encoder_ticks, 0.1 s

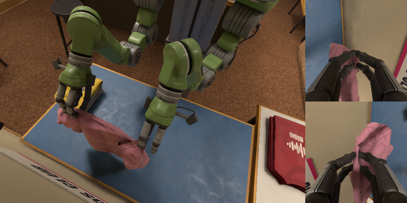R joints 1 11 63 74 128 138 -53, 642 -206 1178, 64 0 -77, -77 0 -64, 0, tips 18 -6 148, 18 10 147, -18 6 147, -18 -11 148. L joints -19 16 62 67 117 135 -39, 644 59 1181, 64 0 -77, 77 0 64, 0, tips 18 3 147, 18 -6 149, -18 -7 148, -18 8 148. Torso joints 723. Base. Camera 763 94 1615, -51 -17 -85, -40 91 6
2060,2178,2763,2885,3505,3617,1445,0,18,-6,148,18,10,147,-18,6,147,-18,-11,148,1833,2228,2755,2811,3383,3584,1602,0,18,3,147,18,-6,149,-18,-7,148,-18,8,148,723,0,0,2048

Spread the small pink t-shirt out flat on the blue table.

2061,2117,2785,2913,3489,3640,1428,0,18,24,129,18,-32,120,-18,-34,119,-18,28,121,1824,2168,2779,2838,3361,3610,1595,0,18,-24,129,18,36,118,-18,33,119,-18,-32,119,723,0,0,2048
